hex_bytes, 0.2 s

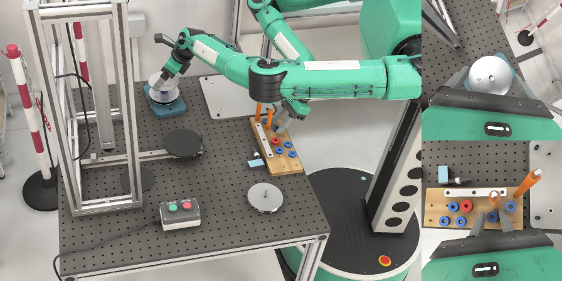R 270 1198 1260, -46 87 -19, -38 0 92, 34. L -115 1129 1407, -47 86 17, 34 0 94, 104. Base. Camera 1231, 3 71 70, 100 -4 0

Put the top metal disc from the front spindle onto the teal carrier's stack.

800806806800800800B177707FD90980080080020B800800800
